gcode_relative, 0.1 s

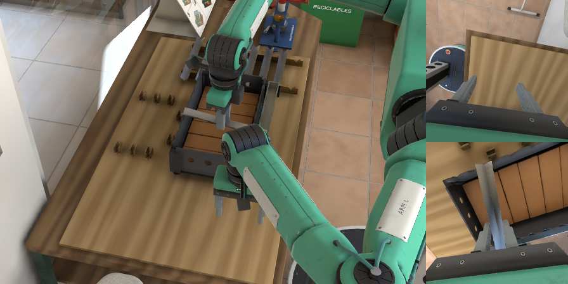R 516 119 158, -1 -1 -100, -8 -100 1, 23. L 402 374 142, -1 0 -100, 100 8 -1, 80. Base. Camera 252 1129 1121, 19 -68 -71, -96 -29 2

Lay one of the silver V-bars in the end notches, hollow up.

T1 G91 G1 X3.5 Y12.4 Z-3.7 A-0.1 B-0.3 C2.2 S0.0
